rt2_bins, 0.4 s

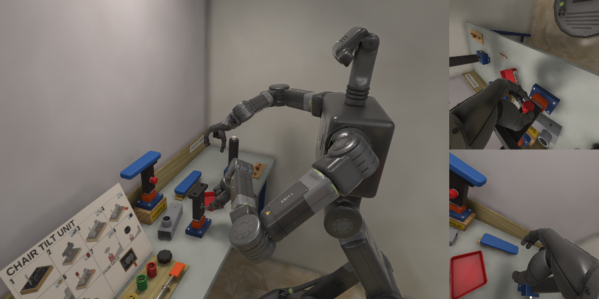R 481 -208 1031, 11 -4 -99, 93 -35 11, 60, tips 15 9 125, 24 84 125, 6 84 126, -10 40 66, -21 39 60. L 425 45 902, 70 24 -67, 18 85 50, 19, tips 19 -30 124, 25 -64 125, 7 -62 125, -10 -43 56, -22 -42 51. Base. Camera 179 989 1604, 19 -88 -43, -97 -22 3

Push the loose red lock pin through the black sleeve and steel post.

0 129 128 127 128 128 128 95 128 128 128 128 128 128 128 128 128 128 128 128 128 128 128 122 128 127 127 128 128 245 128 128 128 128 128 128 128 127 128 128 128 128 128 128 128 128 128 128
